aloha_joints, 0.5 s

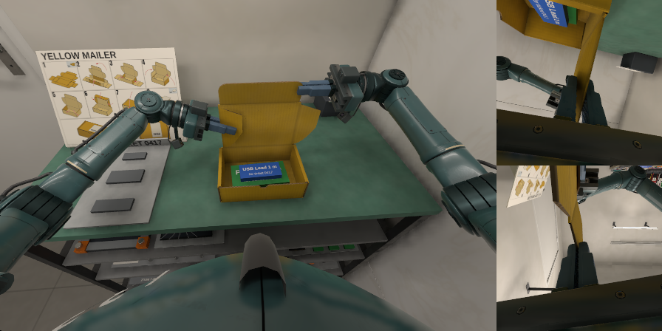R joints 60 29 -39 60 137 -82 89, 565 -101 1035, -11 99 0, -97 -10 -24, 2. L joints 49 33 -42 79 112 -64 116, 552 72 922, 10 -93 -35, 99 11 -1, 9. Torso joints 331. Base. Head 3 47. Camera 108 4 1258, 67 3 -74, 5 -100 0
[0.854, 0.580, -0.732, 1.386, 1.959, -1.123, 2.028, 0.08, 1.041, 0.503, -0.689, 1.053, 2.398, -1.426, 1.561, 0.02, 0.331, 0.000, 0.000, 0.000, 0.050, 0.829]

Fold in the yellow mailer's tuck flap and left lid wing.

[0.853, 0.580, -0.732, 1.388, 1.958, -1.117, 2.031, 0.08, 0.956, 0.509, -0.601, 1.148, 2.337, -1.421, 1.196, 0.00, 0.331, 0.000, 0.000, 0.000, 0.051, 0.829]
